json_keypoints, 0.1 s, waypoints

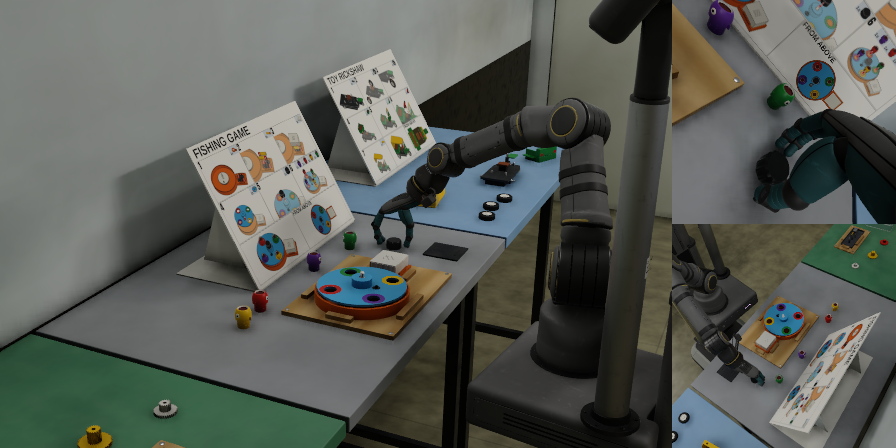R 521 -149 17, 0 0 -100, 99 17 0, 45, tips 13 11 104, 20 68 106, 5 68 105. Base. Camera -413 1419 761, 53 -77 -36, -82 -57 0
{"arm": {"points": [521.1, -148.9, 136.6, 489.2, -154.6, 16.6, 553.1, -143.7, 16.6], "thumb": [12.6, 10.6, 104.4], "index": [20.0, 68.2, 105.6], "middle": [5.1, 67.8, 105.1]}, "base": [0.0, 0.0, 0.000]}

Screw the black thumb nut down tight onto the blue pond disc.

{"arm": {"points": [521.3, -149.1, 137.2, 494.7, -153.8, 17.2, 547.7, -144.8, 17.2], "thumb": [12.6, 15.5, 104.4], "index": [20.0, 63.2, 105.6], "middle": [5.0, 62.8, 105.1]}, "base": [-0.2, -1.0, 0.000]}
